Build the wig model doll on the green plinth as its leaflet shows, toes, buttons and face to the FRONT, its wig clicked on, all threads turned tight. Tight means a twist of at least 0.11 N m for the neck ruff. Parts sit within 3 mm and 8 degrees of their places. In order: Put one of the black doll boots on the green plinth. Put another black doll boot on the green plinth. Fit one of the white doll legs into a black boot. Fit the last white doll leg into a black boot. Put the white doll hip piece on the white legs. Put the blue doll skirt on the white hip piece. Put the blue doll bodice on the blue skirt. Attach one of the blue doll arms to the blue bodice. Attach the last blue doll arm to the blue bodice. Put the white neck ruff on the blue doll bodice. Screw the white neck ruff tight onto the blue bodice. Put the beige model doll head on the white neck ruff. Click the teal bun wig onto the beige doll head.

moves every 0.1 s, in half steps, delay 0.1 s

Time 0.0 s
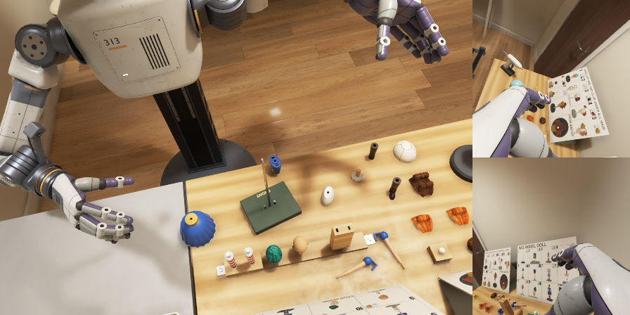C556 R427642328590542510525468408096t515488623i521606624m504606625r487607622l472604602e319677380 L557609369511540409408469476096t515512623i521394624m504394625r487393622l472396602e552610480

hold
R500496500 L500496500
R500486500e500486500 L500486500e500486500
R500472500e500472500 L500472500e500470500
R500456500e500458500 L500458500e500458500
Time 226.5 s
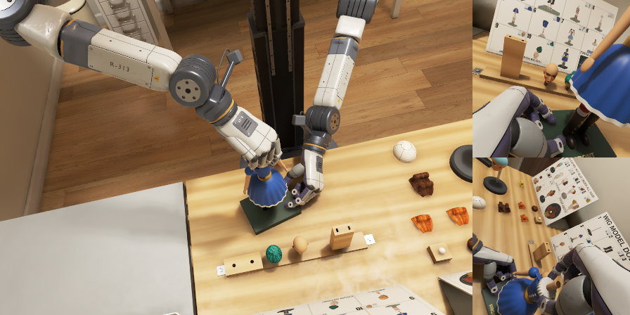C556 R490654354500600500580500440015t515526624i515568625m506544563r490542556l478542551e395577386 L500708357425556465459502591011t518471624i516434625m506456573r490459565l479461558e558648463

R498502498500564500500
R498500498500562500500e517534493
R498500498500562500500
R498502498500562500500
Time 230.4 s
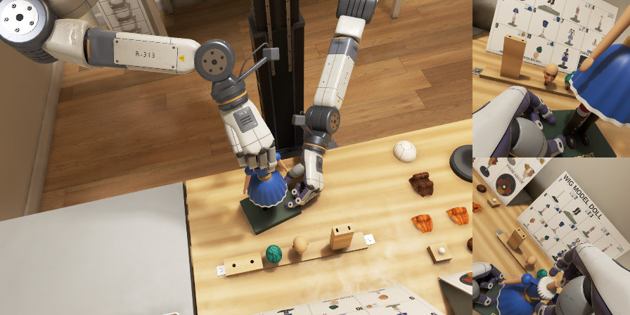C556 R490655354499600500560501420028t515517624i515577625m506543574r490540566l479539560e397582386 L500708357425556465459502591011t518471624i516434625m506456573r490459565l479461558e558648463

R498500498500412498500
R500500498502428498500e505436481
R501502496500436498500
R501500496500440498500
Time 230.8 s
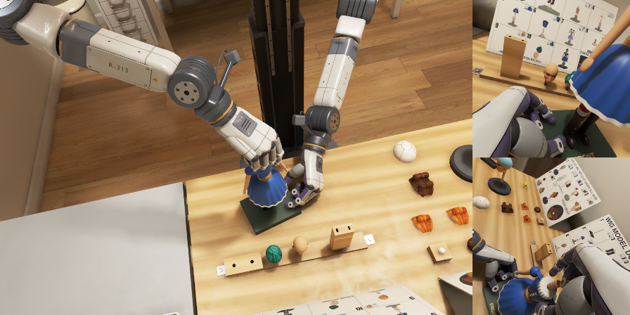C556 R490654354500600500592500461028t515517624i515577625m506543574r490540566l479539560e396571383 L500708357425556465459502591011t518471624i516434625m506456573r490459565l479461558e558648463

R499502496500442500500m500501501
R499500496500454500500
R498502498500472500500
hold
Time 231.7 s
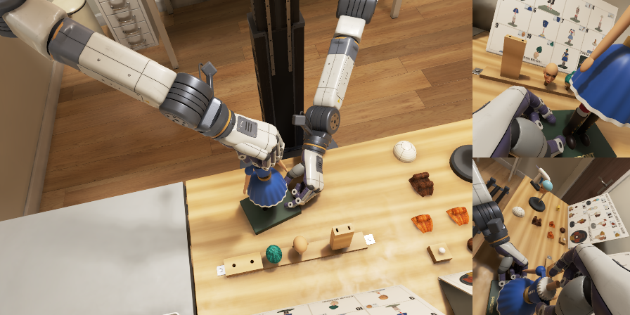C556 R490654354500600500600500491025t515519624i515574625m506544574r490540566l479539560e399567380 L500708357425556465459502591011t518471624i517434625m506456573r490459565l479461558e558648463

Rt500505500i500495500
Rt500505500i500495500
Rt500504500i500495500
Rt500501500i500498500
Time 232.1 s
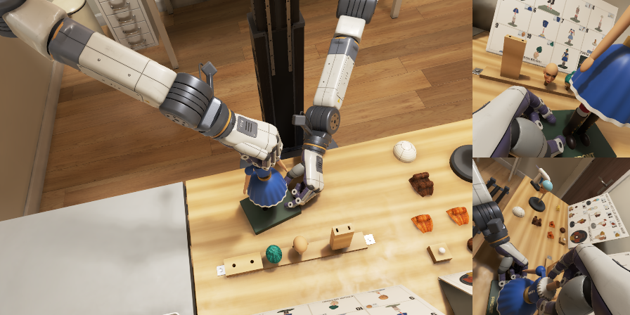C556 R490654354500600500600500490017t515524625i515570626m506544574r490540566l479539560e399567380 L500708357425556465459502591011t518471624i517434625m506456573r490459565l479461558e558648463

Rt501508498i502491498m500500499r500500499l500500499
Rt502518495i503482495m500500497r500500497l501500497
Rt502524492i503475491m500500497
Ri503476492m500500497r500500497l501500497
Rt502524493i504475492m500500497r500500497l501500497
Rm500500497
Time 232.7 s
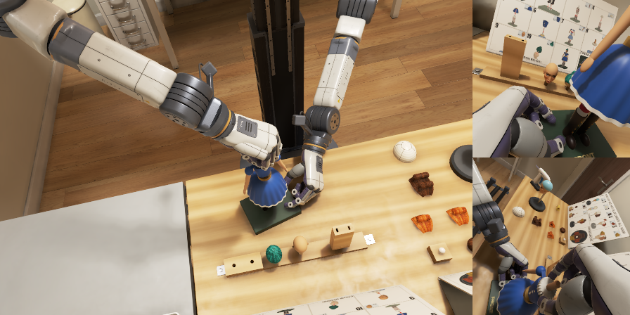C556 R490654354500600500600500491015t515526624i515568625m506544570r490540562l479539556e399567380 L500708357425556465459502591011t518471624i517434625m506456573r490459565l479461558e558648463

Rm500500497r500500497l500500498
hold
Rt502524492m500500497r500501497l500501498
R498502498502504500500e503490496
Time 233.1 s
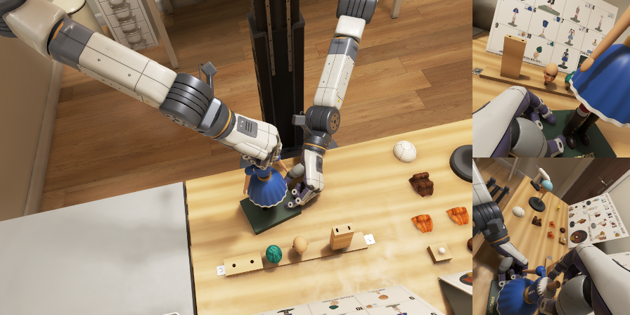C556 R490654354500600500600500490015t515526624i515568625m507544566r490540559l479539553e399567380 L500708357425556465459502591011t518471624i517434625m506456573r490459565l479461558e558648463

R498502498502516500500m500500497l500501498e500492500
R498502498500530500500e491500509
R498502498500544500500m500501498r499501499l500501499e478530523
R498502498500554500500
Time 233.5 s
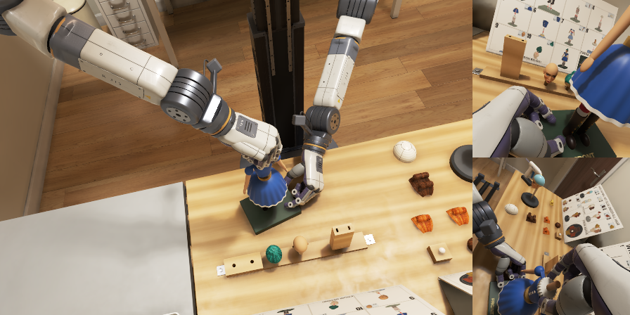C556 R490654354500600500597500474015t512526624i516568626m507544563r490541557l479541551e398567381 L500708357425556465459502591011t518471624i516434625m506456573r490459565l479461558e558648463

R498502498500560500500t506524493r500501499l500501499
R499500496500558500500
R497500493500544500500t510523493r500502499
R497500493500532500500
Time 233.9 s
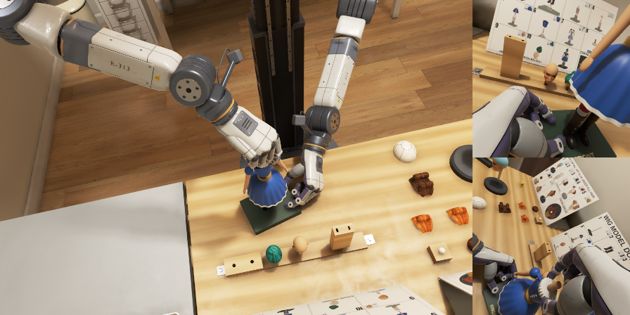C556 R491654354500600501582500443015t510526624i516568626m507545562r490542556l478542551e395576385 L500708357425556465459502591011t518471624i517434625m506456573r490459565l479461558e558648463

R497502495498524500500
R498502498500522500500
R496502497500520500500
R497502495500522500500t509525492i502476492
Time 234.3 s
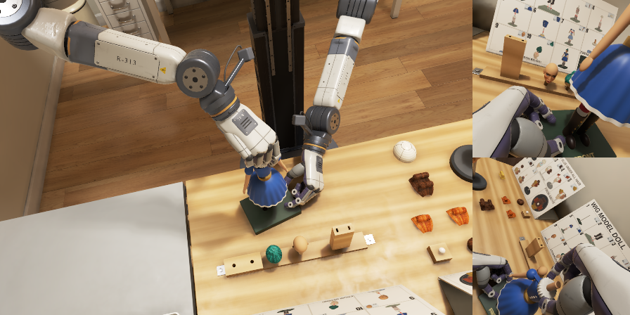C556 R490654354500600500573500432015t512526624i516567626m507545562r490543556l478542551e395579386 L500708357425556465459502591011t518471624i517434625m506456573r490459565l479461558e558648463

R496502497500522500500
R498502498500522500500
R496502497500522500500
R497500495500522500500
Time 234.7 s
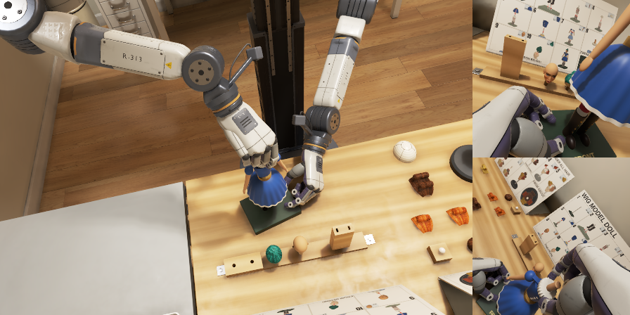C556 R491654354501600500563499422015t513526624i515568625m507545562r490543556l478542551e396582386 L500708357425556465459502591011t518471624i516434625m506456573r490459565l479461558e558648463

R497500495500522500500
R497500495500522500500
R498502498500498500500
Rt510525492i504477492
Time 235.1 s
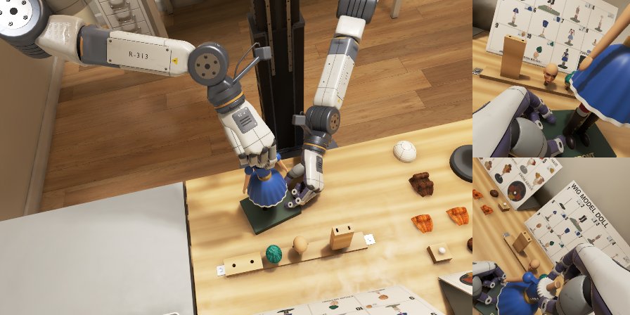C556 R491654354501600500555499416015t513526624i515568625m507545562r490543556l478542551e397583386 L500708357425556465459502591011t518471624i517434625m506456573r490459565l479461558e558648463

hold
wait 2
Rt506522494i502480494
Rt503509498i501492498
Rt500499500i500501500
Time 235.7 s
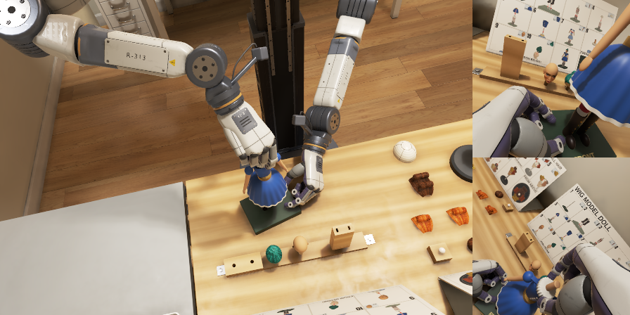C556 R490654354501600499559499419016t515525624i515568625m507545562r490543556l478542551e396583386 L500708357425556465459502591011t518471624i516434625m506456573r490459565l479461558e558648463

Rt500497500i500503500
Rt501496500i500504500
Rt501491500i500508500m500499504r500498504l500499503
Rt501494500i500506500m500498507r500499503
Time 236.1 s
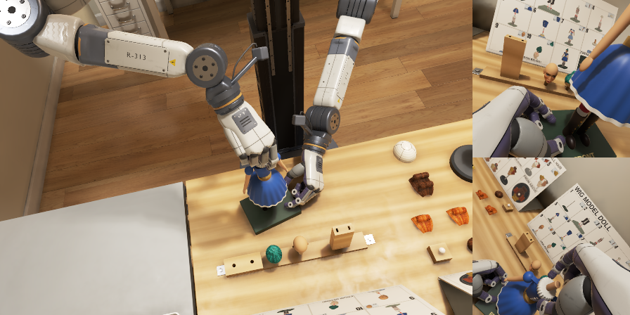C556 R490654354501600500558499419024t515520625i515573626m507545563r490543557l478541551e396583386 L500708357425556465459502591011t518471624i516434625m506456573r490459565l479461558e558648463

Ri500503500m500498508r500498507l501498506
Rm500500506r500499504l500499503
Rm500501505r500500504l500500502
Rr500500502l500500502
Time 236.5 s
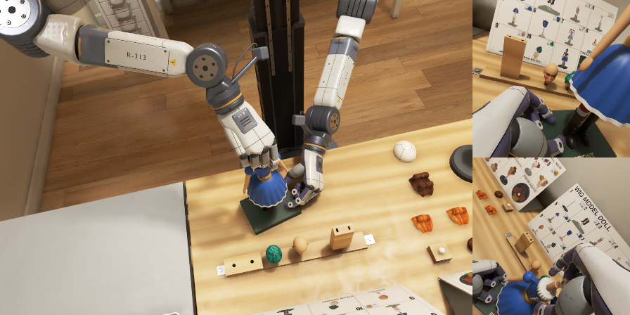C556 R490654354501600500558499419028t515517624i515577626m507543572r490541563l478540556e396583386 L500708357425556465459502591011t518471624i516434625m506456573r490459565l479461558e558648463

Rt500501500r500500502
Rr500500502
Rr500499501l501500502
R498496498r500499501
R498480498r500499501
R498464498
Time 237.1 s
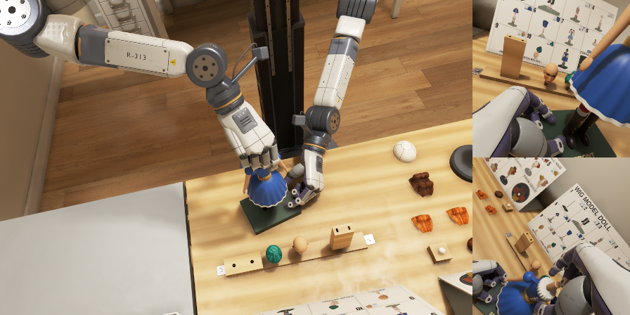C556 R490654354501600500558499419028t515517624i515577626m507544574r490540566l479539559e396582386 L500708357425556465459502591011t518471624i516434625m506456573r490459565l479461558e558648463

R499454496
R499456496
R498466498
R498476498
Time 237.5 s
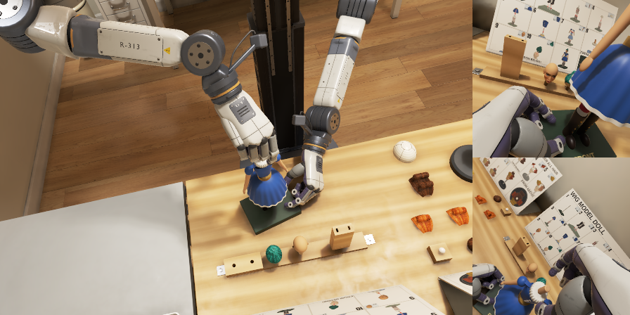C556 R490645354501600499558499419028t515517624i515577626m507544574r490540566l479539560e395579387 L500708357425556465459502591011t518471624i516434625m506456573r490459565l479461558e558648463

hold
hold
hold
hold
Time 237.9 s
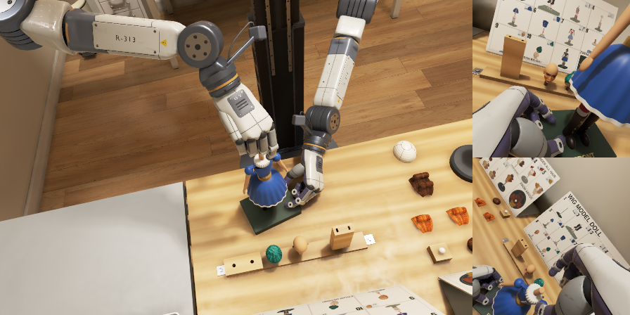C556 R490643354501600500558499419028t515517624i515577626m507544574r490540566l479539560e394578387 L500708357425556465459502591011t518471624i516434625m506456573r490459565l479461558e558648463

R497510483498488502500t500497500i500502500 L505502509i499498500
R493520468493474505500e500490498 L514484512t497505500i499497500l500500501
R491528458491464509500e501486496 L526464516t498506500i499497500m500500501r500501501e568504517
R492530460489460508500e503488494 L534444516t499502500i499499500e578500517
R494530461489460508500e505494493 L544436519m500500501l500500501
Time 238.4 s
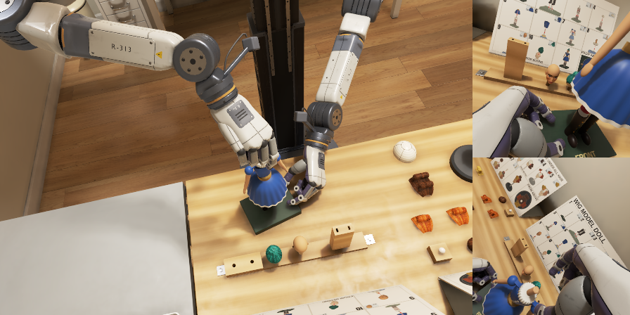C556 R489647348497600495571498430031t515515624i515578626m507544574r490540566l479539560e395576386 L503704359425557466459501591018t515476624i516431625m506456573r490460565l479461559e568649466

R496532465489460506500e510494489 L546430517
R498534465487460506500e512494486 L539420510502500500500
R501536468487460504500e517490481 L531408499
R504538472487460504500 L522398489
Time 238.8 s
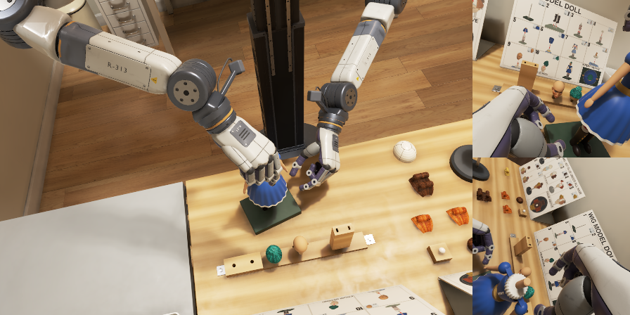C556 R488653341495599486587497451031t515515624i515578626m507544574r490540566l479539560e397575383 L511690362426558466459500591017t515476624i515431625m506456574r490460566l479461560e583647468

R508538475487460504500 L519394485502500500500
R509538479487460504500 L517394484
R513540480488460502500 L517392482
R517540482486460502500 L515400484502502498500e537488457
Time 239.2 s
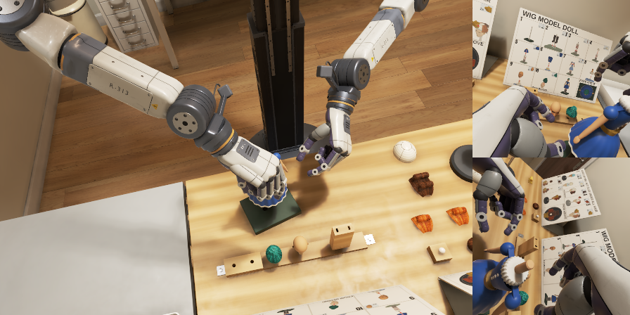C556 R490660336498597477597497476031t515515624i515578626m507544574r490540566l479539560e403572378 L515670360426558467459499591017t515476624i515431625m506456574r490460566l479461560e592645463

R520542487486462500500e553476458 L513412484e531488456
R519538493488466500500e557474459 L510436487e522492465
R518532491490472500500e541494472 L507464493e511496482
R515526492490476500500e506542501 L505478497e506498489
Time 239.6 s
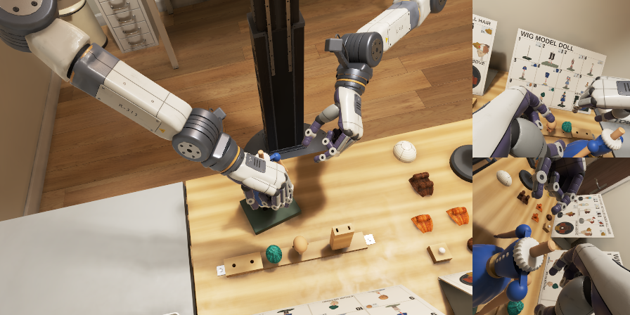C556 R494668333504595469600496500031t515515624i515578626m507544574r490540566l479539560e413568370 L518655357426559468459498591017t515476624i515431625m506456574r490460566l479461560e596644457

R517532495490472498500 L502486498e503498492
R517538495488466498500 L498492500e501500496
R520544491486462500500 Le500500498
R524544490486460500500
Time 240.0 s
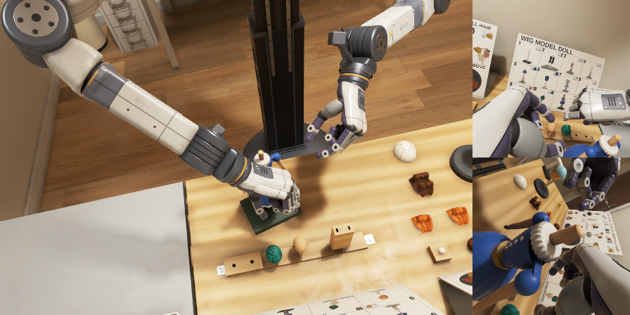C556 R498674331511593464598496520031t515515624i515578626m507544574r490540566l479539560e411585375 L518652357426559468459498591017t515476624i515431625m506456574r490460566l479461560e597644456

R528552488486460500500
R529560486486462498500
R525562486490472498500
R515556484494484499500
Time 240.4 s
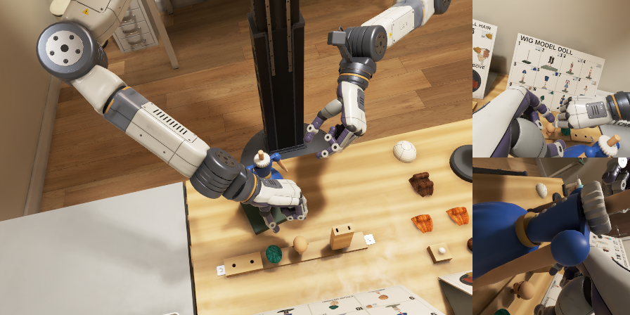C556 R503684329521589460590498544031t515515624i515578626m507544574r490540566l479539560e418601377 L518652357426559468459498591017t515476624i515431625m506456574r490460566l479461560e597644456

R508536487
hold
hold
hold
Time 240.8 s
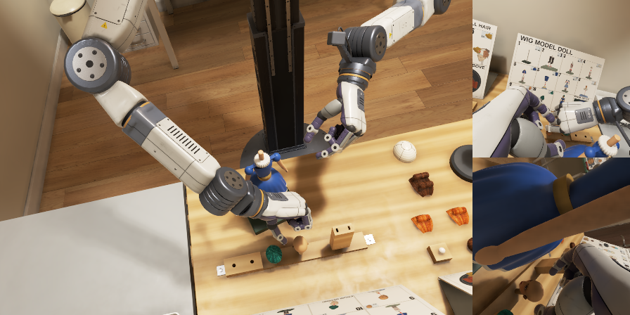C556 R505690327523589460588499548031t515515624i515578626m507544574r490540566l479539560e421605377 L518652357426559468459498591017t515476624i515431625m506456574r490460566l479461560e597644456

hold
hold
hold
R502498500
hold
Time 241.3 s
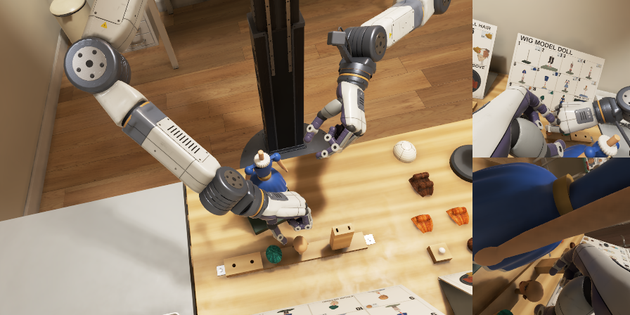C556 R505690327523589460588499548031t515515624i515578626m507544574r490540566l479539560e421605377 L518652357426559468459498591017t515476624i515431625m506456574r490460566l479461560e597644456

hold
hold
R501516496498498500500
R504530490498496498500
R506538489
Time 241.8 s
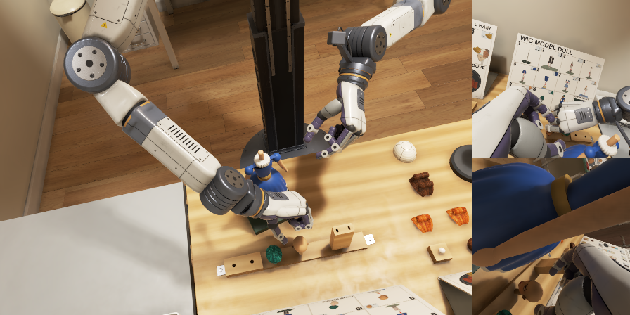C556 R505692327523588459588499548031t515515624i515578626m507544574r490540566l479539560e423607378 L518652357426559468459498591017t515476624i515431625m506456574r490460566l479461560e597644456

R506534487500496498500e530522501
R506530489500498500500
R504526490
R503516496
